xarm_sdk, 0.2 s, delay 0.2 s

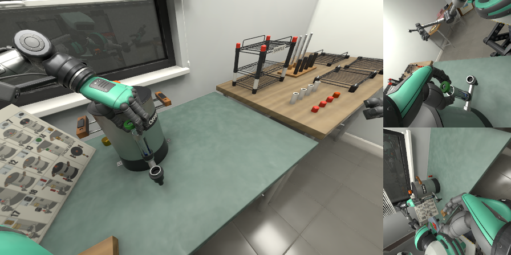R 499 -203 1046, -54 83 15, 41 42 -81, 30, tips 15 24 124, 23 69 126, 6 69 125, -10 40 66, -21 39 60. L 411 286 966, 12 -8 -99, -11 99 -10, 28, tips 15 -26 124, 24 -69 125, 6 -68 125, -10 -40 66, -22 -39 60. Base. Head 20 24. Camera 208 31 1180, 71 31 -63, 33 -94 -9
right.set_servo_cartesian([498.6, -203.1, 1046.0, -79.5, -34.5, 27.4])
right.set_gripper_position(266)
right.move_thumb(15.3, 24.2, 124.2)
right.move_index(23.0, 69.3, 125.8)
right.move_middle(6.3, 69.1, 125.1)
right.move_ring(-9.9, 40.1, 65.9)
right.move_little(-21.5, 38.7, 59.7)
left.set_servo_cartesian([411.3, 286.0, 966.0, -174.4, 6.2, -173.0])
left.set_gripper_position(247)
left.move_thumb(14.9, -25.5, 124.5)
left.move_index(23.5, -68.5, 125.5)
left.move_middle(6.5, -68.3, 125.2)
left.move_ring(-9.9, -40.4, 66.1)
left.move_little(-21.6, -39.3, 59.5)
base.move(0.0, 0.0, 0.0)
head.move(19.9, 24.4)

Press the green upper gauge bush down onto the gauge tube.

right.set_servo_cartesian([498.7, -203.2, 1046.0, -79.5, -34.5, 27.4])
right.move_thumb(15.0, 23.5, 124.3)
right.move_index(23.0, 69.4, 125.8)
right.move_middle(6.3, 69.1, 125.0)
right.move_ring(-9.9, 40.2, 65.5)
right.move_little(-21.3, 38.6, 59.7)
left.set_servo_cartesian([407.6, 286.3, 971.0, -174.3, 4.6, -173.4])
left.set_gripper_position(325)
left.move_thumb(14.9, -21.0, 124.4)
left.move_index(23.5, -72.2, 125.5)
left.move_middle(6.4, -73.0, 125.2)
left.move_little(-21.4, -39.0, 59.1)
